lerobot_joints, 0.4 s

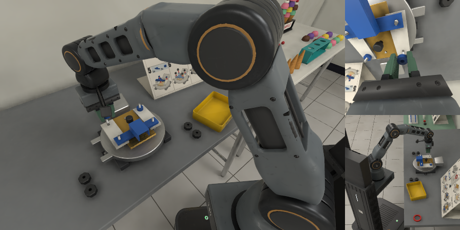R joints 36 29 85 0 65 21, 473 -295 140, 1 0 -100, 84 55 1, 23. Torso joints 456. Base. Camera 311 108 529, -8 -70 -71, -100 9 2
{"j1.pos": 35.6, "j2.pos": 29.3, "j3.pos": 85.2, "j4.pos": 0.2, "j5.pos": 65.0, "j6.pos": 21.0, "grip.pos": 24, "t1.pos": 455.9, "forward.pos": 0.0, "left.pos": 0.0, "turn_left.pos": 0.0}

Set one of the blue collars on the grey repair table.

{"j1.pos": 30.8, "j2.pos": 16.1, "j3.pos": 106.1, "j4.pos": 0.2, "j5.pos": 57.6, "j6.pos": 25.9, "grip.pos": 0, "t1.pos": 455.9, "forward.pos": 0.1, "left.pos": 0.0, "turn_left.pos": 0.0}
